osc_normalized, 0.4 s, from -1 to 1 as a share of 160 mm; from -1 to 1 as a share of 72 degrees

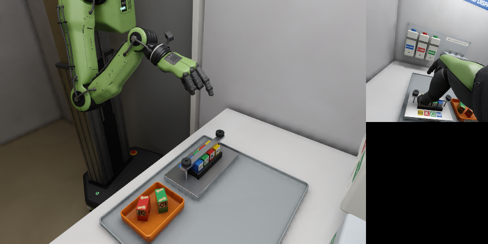R 507 -226 213, 49 14 -86, 79 -48 37, 47, tips 15 4 124, 15 89 126, 6 44 74, -10 40 66. Camera 708 -832 537, -32 76 -56, 92 39 0

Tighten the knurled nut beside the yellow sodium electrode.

done
